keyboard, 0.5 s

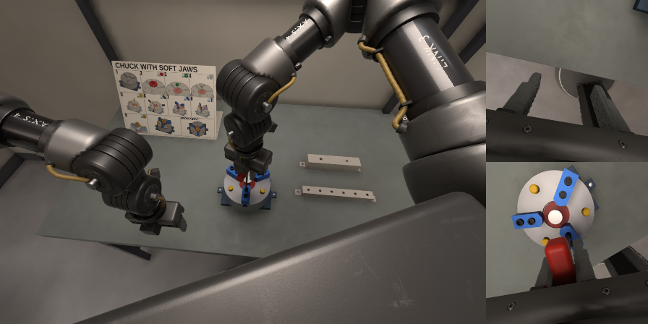R 16 493 296, 3 100 4, 87 -1 -49, 18. L -199 538 162, 0 100 0, 100 0 -9, 69. Base. Head -17 56. Camera 1511, 0 83 57, 100 0 0

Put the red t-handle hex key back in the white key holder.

R> d9 r13 w3 q5 x18
